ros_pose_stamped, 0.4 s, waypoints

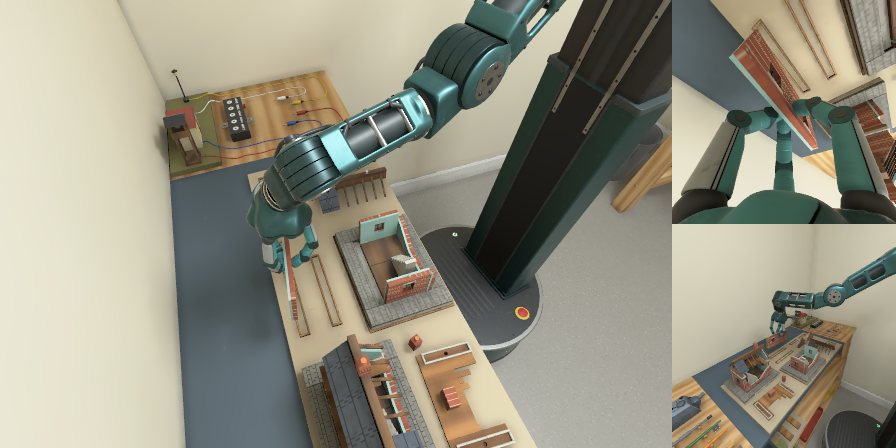R 661 54 159, 16 12 -98, -25 96 8, 5, tips 0 -6 151, 17 10 151, -5 3 152. Base. Camera 707 403 705, -24 -55 -80, -90 44 -4
pose: {position: {x: 0.6614, y: 0.0541, z: 0.1586}, orientation: {x: -0.122, y: 0.987, z: 0.051, w: 0.087}}
gripper: {position: 0.0046}
thumb: {thumb_x: 0.0000, thumb_y: -0.0063, thumb_z: 0.1511}
index: {index_x: 0.0170, index_y: 0.0098, index_z: 0.1510}
middle: {middle_x: -0.0051, middle_y: 0.0029, middle_z: 0.1516}
base: {forward: 0.0000, left: 0.0000, turn_left: 0.000}

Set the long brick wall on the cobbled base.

pose: {position: {x: 0.6456, y: 0.0599, z: 0.1543}, orientation: {x: 0.114, y: 0.982, z: 0.054, w: 0.138}}
gripper: {position: 0.0200}
thumb: {thumb_x: 0.0000, thumb_y: 0.0156, thumb_z: 0.1362}
index: {index_x: -0.0109, index_y: -0.0061, index_z: 0.1312}
middle: {middle_x: 0.0238, middle_y: -0.0140, middle_z: 0.1257}
base: {forward: -0.0001, left: 0.0000, turn_left: 0.000}
